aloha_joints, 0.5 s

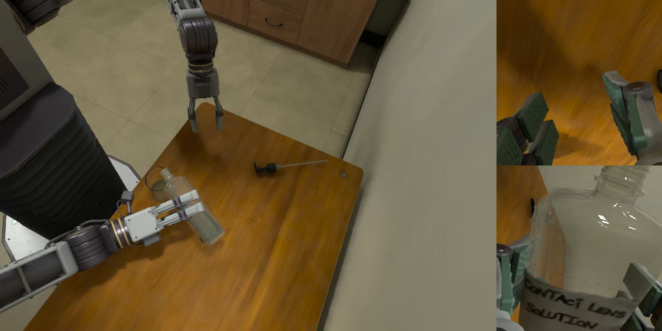R joints 93 42 -119 110 -63 -24 -96, 608 46 873, 56 82 -11, 41 -16 90, 80. L joints 121 78 -124 121 98 -61 -14, 513 285 861, 24 -31 -92, 81 59 1, 56. Torso joints 207. Camera 802 -172 1524, -16 50 -85, 90 43 8
[2.116, 1.357, -2.168, 2.120, 1.710, -1.068, -0.239, 0.50, 1.616, 0.725, -2.072, 1.917, -1.092, -0.417, -1.678, 0.71, 0.207]

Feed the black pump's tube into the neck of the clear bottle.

[2.078, 1.253, -2.139, 2.078, 1.542, -1.024, 0.244, 0.50, 1.587, 0.664, -1.957, 1.794, -0.938, -0.251, -1.427, 0.66, 0.205]
